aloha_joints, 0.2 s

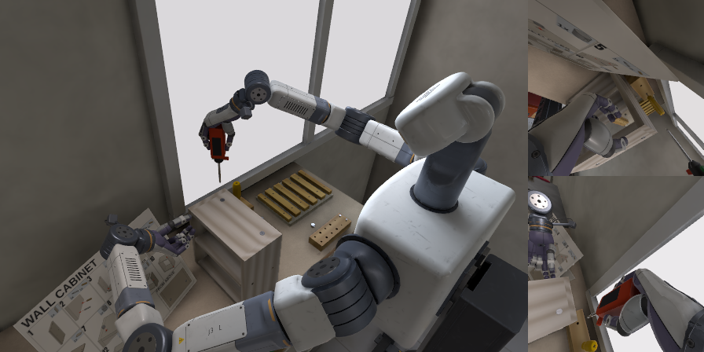R joints 80 16 -59 77 65 -75 12, 655 21 409, 3 5 -100, 73 68 6, 36, tips 16 18 124, 21 69 125, 3 69 125, -13 62 121, -28 88 110. L joints 47 48 -50 74 118 -74 97, 581 193 246, 1 -100 6, 0 6 100, 37, tips 15 -21 125, 23 -73 126, 6 -72 125, -10 -40 65, -22 -39 59. Torso joints 920. Base. Camera -71 545 1031, 54 -55 -64, -69 -73 4
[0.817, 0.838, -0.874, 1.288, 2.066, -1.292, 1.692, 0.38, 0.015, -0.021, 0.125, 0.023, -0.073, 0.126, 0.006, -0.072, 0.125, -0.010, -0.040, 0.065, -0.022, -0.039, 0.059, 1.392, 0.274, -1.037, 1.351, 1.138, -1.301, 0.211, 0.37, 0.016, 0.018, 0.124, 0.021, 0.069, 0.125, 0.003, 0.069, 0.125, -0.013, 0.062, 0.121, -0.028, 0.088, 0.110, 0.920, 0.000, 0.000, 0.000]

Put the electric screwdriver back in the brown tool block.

[0.816, 0.840, -0.874, 1.290, 2.066, -1.291, 1.692, 0.38, 0.015, -0.021, 0.125, 0.023, -0.073, 0.126, 0.006, -0.072, 0.125, -0.010, -0.040, 0.065, -0.021, -0.040, 0.058, 1.337, 0.263, -1.090, 1.349, 0.967, -1.259, 0.405, 0.22, 0.018, 0.052, 0.114, 0.020, 0.046, 0.117, 0.004, 0.053, 0.118, -0.013, 0.063, 0.122, -0.028, 0.089, 0.110, 0.920, 0.000, 0.000, 0.000]
